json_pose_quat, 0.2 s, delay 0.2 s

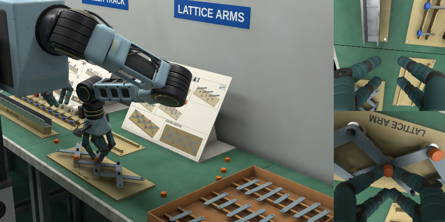R 273 -9 52, 13 4 -99, -25 97 1, 11, tips 19 -15 130, 19 12 131, -19 6 130, -19 -6 130. L 328 335 131, 2 -14 -99, 100 9 0, 23, tips 19 20 131, 19 -20 131, -19 -20 132, -19 20 131. Base. Camera -491 -1167 662, 63 70 -32, 74 -67 1
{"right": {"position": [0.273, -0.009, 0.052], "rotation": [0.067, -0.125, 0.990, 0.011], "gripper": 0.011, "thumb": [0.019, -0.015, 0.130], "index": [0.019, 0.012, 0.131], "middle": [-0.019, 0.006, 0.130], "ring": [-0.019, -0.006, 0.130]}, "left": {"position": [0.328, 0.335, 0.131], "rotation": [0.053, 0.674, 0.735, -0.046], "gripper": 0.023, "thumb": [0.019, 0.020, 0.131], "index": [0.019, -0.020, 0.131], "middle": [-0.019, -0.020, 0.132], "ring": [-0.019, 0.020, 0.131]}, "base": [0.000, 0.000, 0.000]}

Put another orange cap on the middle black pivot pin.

{"right": {"position": [0.274, -0.010, 0.051], "gripper": 0.000, "thumb": [0.019, -0.010, 0.129], "index": [0.019, 0.003, 0.127], "middle": [-0.019, -0.001, 0.127], "ring": [-0.019, 0.001, 0.127]}, "left": {"middle": [-0.019, -0.021, 0.131], "ring": [-0.019, 0.021, 0.131]}}
